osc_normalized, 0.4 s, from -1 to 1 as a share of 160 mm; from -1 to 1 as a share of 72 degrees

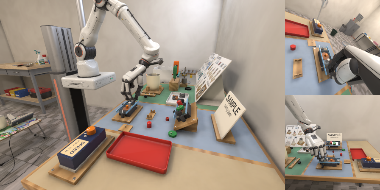R 494 -160 65, 1 -1 -100, -70 -71 0, 10, tips 11 50 175, 34 77 177, 8 85 178, -15 61 80, -31 59 72. Base. Camera 774 -805 340, -31 89 -34, 95 32 -3

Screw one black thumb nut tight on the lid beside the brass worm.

[0.000, -0.002, -0.005, 0.000, 0.000, 0.000, 0.74, -0.043, -0.115, 0.021, 0.014, 0.065, 0.012, 0.010, 0.067, 0.014, 0.000, 0.000, 0.000, 0.000, 0.000, 0.000, -0.001, 0.002, 0.000]
